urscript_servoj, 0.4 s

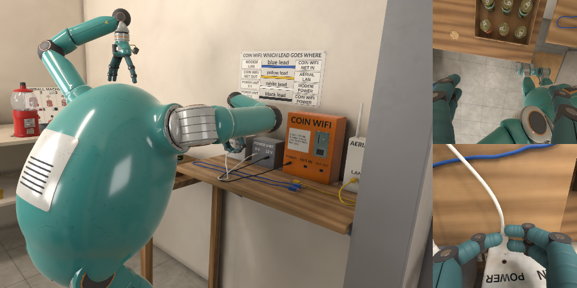R joints 112 37 -66 75 84 -93 -23, 593 -21 865, 7 4 -100, 9 99 4, 3, tips 0 -12 130, 12 7 131, -12 10 131. L joints 62 131 11 109 -35 115 -49, 276 333 1167, 0 0 -100, 0 -100 0, 126, tips 0 75 145, 12 -74 147, -12 -74 147. Torso joints 368. Base. Camera -534 -771 1209, 78 59 -22, 61 -79 4
servoj([1.9537, 0.6436, -1.1478, 1.3056, 1.4704, -1.6275, -0.4014]) # right
rq_move(248) # right
set_thumb([0.000, -0.012, 0.130]) # right
set_index([0.012, 0.007, 0.131]) # right
set_middle([-0.012, 0.010, 0.131]) # right
servoj([1.0801, 2.2873, 0.1933, 1.9026, -0.6138, 2.0005, -0.8479]) # left
rq_move(0) # left
set_thumb([0.000, 0.075, 0.145]) # left
set_index([0.012, -0.074, 0.147]) # left
set_middle([-0.012, -0.074, 0.147]) # left
set_torso([0.368])
set_base([0.000, 0.000, 0.0000])

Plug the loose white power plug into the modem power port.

servoj([1.9549, 0.6376, -1.1433, 1.2687, 1.4737, -1.6264, -0.4228]) # right
rq_move(255) # right
set_thumb([0.000, 0.012, 0.110]) # right
set_index([0.012, -0.012, 0.116]) # right
set_middle([-0.012, -0.013, 0.116]) # right
set_base([0.000, 0.000, 0.0001])
